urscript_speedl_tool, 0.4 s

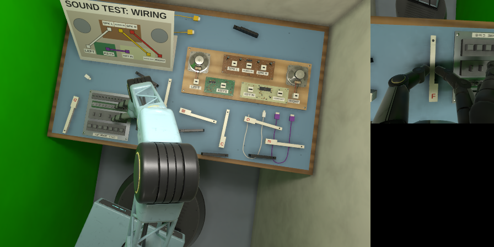R -186 1178 97, -11 95 -30, -98 -5 18, 10, tips 0 -17 176, 30 124 157, 0 16 179, -30 124 157. Base. Camera 1205, -1 100 7, 100 1 0

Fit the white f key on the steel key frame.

speedl(in_tool([0.007, 0.002, -0.024, 0.00, 0.00, 0.00]), a=5)
rq_move(255)
set_thumb([0.000, -0.004, -0.002])
set_index([0.000, -0.017, 0.011])
set_middle([0.000, -0.001, -0.002])
set_ring([0.000, -0.017, 0.011])
set_base([0.000, 0.000, 0.000])
